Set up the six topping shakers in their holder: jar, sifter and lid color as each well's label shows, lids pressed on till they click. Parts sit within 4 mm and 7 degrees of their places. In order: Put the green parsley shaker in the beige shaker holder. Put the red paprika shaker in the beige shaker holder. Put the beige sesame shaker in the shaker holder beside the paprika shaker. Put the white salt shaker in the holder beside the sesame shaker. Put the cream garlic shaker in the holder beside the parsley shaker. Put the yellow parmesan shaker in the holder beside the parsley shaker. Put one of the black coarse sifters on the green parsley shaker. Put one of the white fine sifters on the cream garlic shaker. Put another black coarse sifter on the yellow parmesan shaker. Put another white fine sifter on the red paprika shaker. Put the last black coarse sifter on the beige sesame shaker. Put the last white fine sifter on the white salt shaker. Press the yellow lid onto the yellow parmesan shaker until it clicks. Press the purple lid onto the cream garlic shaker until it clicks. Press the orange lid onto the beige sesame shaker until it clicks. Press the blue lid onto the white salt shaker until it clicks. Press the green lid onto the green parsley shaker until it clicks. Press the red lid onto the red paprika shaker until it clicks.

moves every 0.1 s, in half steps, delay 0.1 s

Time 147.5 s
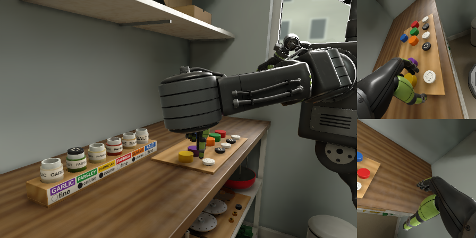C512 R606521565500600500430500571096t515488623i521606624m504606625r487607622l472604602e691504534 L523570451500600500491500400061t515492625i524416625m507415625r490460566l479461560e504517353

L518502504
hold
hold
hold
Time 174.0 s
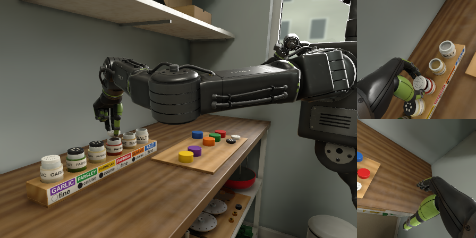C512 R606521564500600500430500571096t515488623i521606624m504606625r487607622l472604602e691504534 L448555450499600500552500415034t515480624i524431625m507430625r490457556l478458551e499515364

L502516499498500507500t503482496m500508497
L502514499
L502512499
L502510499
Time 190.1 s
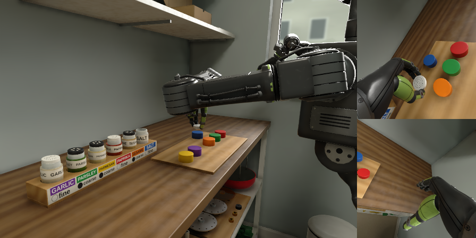C512 R606521565500600500430500571096t515488623i521606624m504606625r487607622l472604602e691504534 L516561507500600500546500411035t515480624i524430625m506431625r490458557l478459552e500520410

L408482454501496502500e482484443
L410484455500496500500
L408482454498496501500
L408480456500496500500
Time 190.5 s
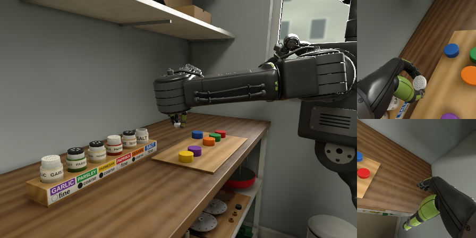C512 R606521565500600500430500571096t515488623i521606624m504606625r487607622l472604602e691504534 L498558498500600500548500412035t515480624i523430625m506431625r490458556l478458551e497517401

L410482455500496500500
L413484456t502486498i500507499m500507498r500499500
L420486460501496502500t502485497i499508499m500508498
L431490465t502484497e498490477
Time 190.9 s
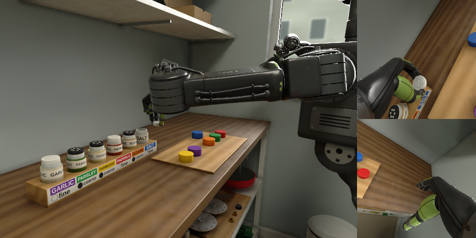C512 R606521565500600500430500571096t515488623i521606624m504606625r487607622l472604602e691504534 L476554488500600500551499414035t516480624i524430625m506431625r490457556l478458551e496515390

L448496472t501483496i499509498m500509497
L466500480500498500500m500508497
L483502489
hold
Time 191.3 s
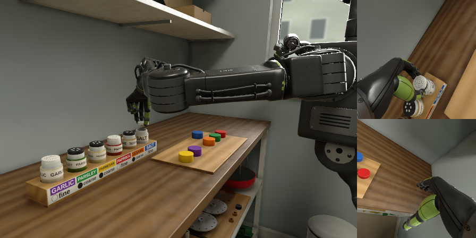C512 R606521565500600500430500571096t515488623i521606624m504606625r487607622l472604602e691504534 L466554483500600500552500415034t516480624i524430626m506431626r490457556l478458551e495514388

hold
hold
hold
L501506497501500502500
L502514499
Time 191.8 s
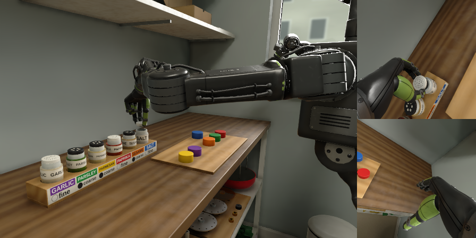C512 R606521565500600500430500571096t515488623i521606624m504606625r487607622l472604602e691504534 L465554483500600500552500415034t516480624i524430626m506431625r490457556l478458551e496515387

L499516498501500502500
L499514498
L501512497
L501508497
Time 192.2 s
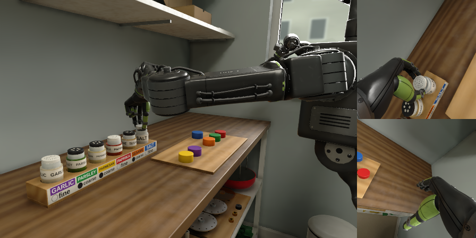C512 R606521565500600500430500571096t515488623i521606624m504606625r487607622l472604602e691504534 L465558483499600500552501415034t516480624i524430626m506431625r490457556l478458551e496516387

L501504497
hold
hold
L502496499t500487498i499506499m500506499
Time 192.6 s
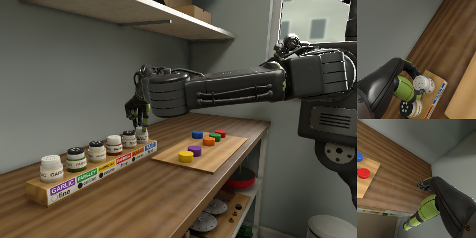C512 R606521565500600500430500571096t515488623i521606624m504606625r487607622l472604602e691504534 L465559483499600500552501415034t516480624i524430626m506431625r490457556l478458551e496517387

Lt500496500i500502500m500502500
Lt500501500i500499500m500499500
L499496498t500503500i500497500m500497500
L501492497t500505500i500495500m500495500
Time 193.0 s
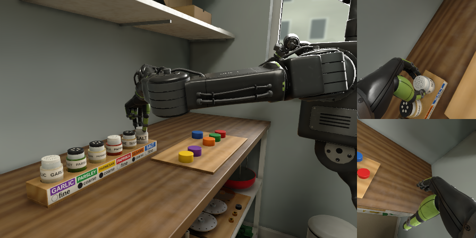C512 R606521565500600500430500571096t515488623i521606624m504606625r487607622l472604602e691504534 L465559483499600500552501415037t516482625i524429626m506430626r490457556l478458551e496517387

L501486497t500516499i500483499m500481499r500502503l501502503
L506474494t499513499i500483499m500482499r500503504l501503504
L516466490t499509499i499488499r500502506l500501504
L537474479t499502500m500496500l500501502
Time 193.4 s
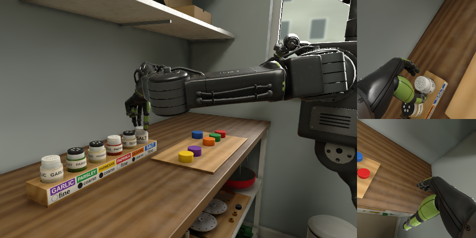C512 R606521565500600500430500571096t515488623i521606624m504606625r487607622l472604602e691504534 L466555482499600500553501415068t516495624i524412625m506412625r490459559l479460554e496515386

L558490467l500500502
L569510461r500500502
L575526459499500498500r500500502l500500502e505504454
L574534457r500500502e506504458
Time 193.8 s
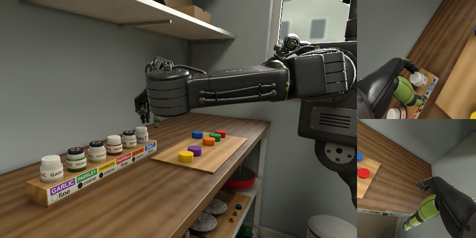C512 R606521564500600500430500571096t515488623i521606624m504606625r487607622l472604602e691504534 L479555475498600500553501415071t515496624i523410625m506410626r490460563l478460556e496515377

L575538459r500500502l501500502
L575540459r500500502
L573538460499500498500
L566534464l500500501
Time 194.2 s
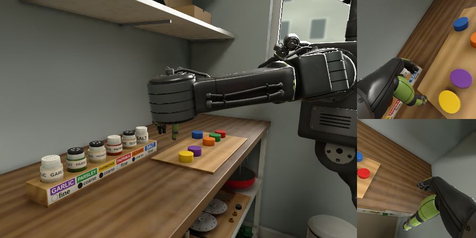C512 R606521565500600500430500571096t515488623i521606624m504606625r487607622l472604602e691504534 L496563467499600500553501415071t515496624i523410625m506410626r490460566l479460558e498518368

L555528470
L541522477
L528516484
L514506491
